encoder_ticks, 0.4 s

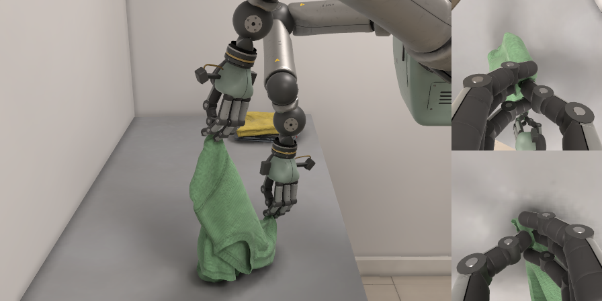R joints 88 16 -116 115 -68 -22 58, 412 -49 101, 17 0 -99, -63 77 -11, 0, tips 0 -4 142, 23 1 144, 0 13 148, -23 2 144. L joints 128 39 -114 124 -71 5 -53, 519 169 375, 35 -1 -94, 65 -72 25, 0, tips 0 2 142, 23 1 144, 0 -13 149, -23 1 144. Torso joints 835. Base. Camera 338 1378 763, 12 -93 -33, -99 -12 -3
3050,2225,728,3353,1279,1796,2707,0,0,-4,142,23,1,144,0,13,148,-23,2,144,3510,2486,750,3457,1235,2103,1450,0,0,2,142,23,1,144,0,-13,149,-23,1,144,835,0,0,2048

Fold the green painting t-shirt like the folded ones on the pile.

3077,2257,733,3397,1270,1793,2690,0,0,3,138,23,1,144,0,1,144,-23,2,144,3512,2499,757,3468,1237,2105,1471,0,0,-6,138,23,1,144,0,1,143,-23,0,144,836,0,0,2048
